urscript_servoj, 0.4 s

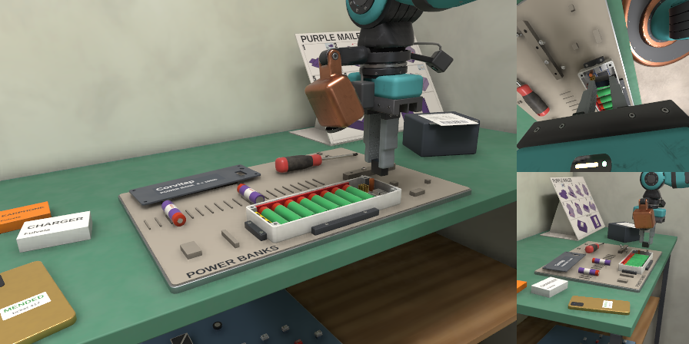R joints 1 -22 123 0 80 -81, 424 -9 931, 0 0 -100, -98 18 0, 24. Camera 25 431 1106, 82 -47 -32, -51 -86 -5
servoj([0.0216, -0.3922, 2.1383, -0.0040, 1.3942, -1.4128])
rq_move(200)

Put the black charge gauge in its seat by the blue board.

servoj([0.0078, -0.3886, 2.1634, 0.0030, 1.3609, -1.5312])
rq_move(254)
